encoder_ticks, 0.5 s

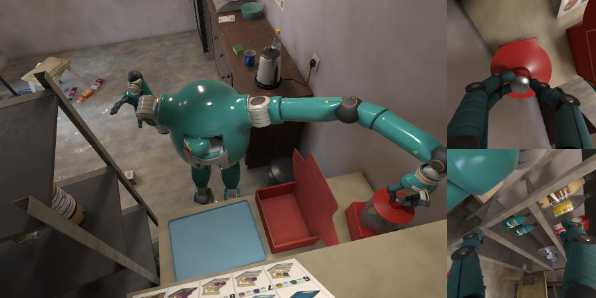R joints -13 5 144 139 146 -115 10, 2 -374 301, 97 5 -23, 22 -47 86, 126, tips 0 -75 146, 12 74 147, -12 74 147. L joints 113 100 -106 48 -72 97 -136, 359 712 307, 2 0 -100, -25 -97 0, 23, tips 0 20 145, 12 -19 146, -12 -21 146. Torso joints 474. Base. Camera 764 181 1132, -58 -9 -81, -8 100 -6
1901,2103,3683,3624,3712,736,2161,126,0,-75,146,12,74,147,-12,74,147,3335,3191,841,2589,1230,3152,496,23,0,20,145,12,-19,146,-12,-21,146,474,0,0,2048

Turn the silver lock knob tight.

1901,2103,3682,3625,3712,735,2161,126,0,-75,146,12,74,147,-12,74,147,3345,3191,847,2583,1218,3168,498,34,0,27,145,12,-25,147,-12,-27,147,474,0,0,2048
